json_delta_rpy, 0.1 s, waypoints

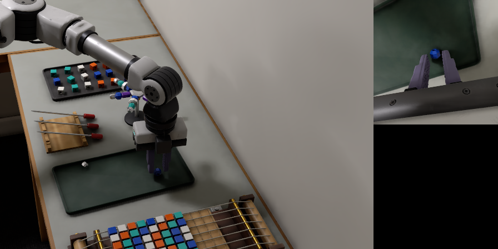R 749 -163 34, 0 -1 -100, 96 -27 0, 23. Base. Camera 279 -969 930, 43 64 -64, 86 -50 7

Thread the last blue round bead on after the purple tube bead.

{"arm": {"position": {"x": -0.5, "y": 0.3, "z": -14.7}, "rotation": {"roll": -0.1, "pitch": -0.1, "yaw": 0.2}}, "base": {"forward": 0.1, "left": 0.0, "turn_left": 0.0}}
